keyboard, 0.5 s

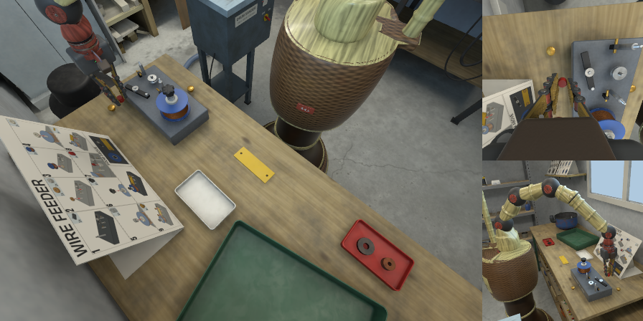R -383 572 507, -2 100 -1, 70 2 72, 19. Camera 1438, 2 90 44, 100 -2 0

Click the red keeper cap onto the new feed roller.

> d70 r21 w86 x9
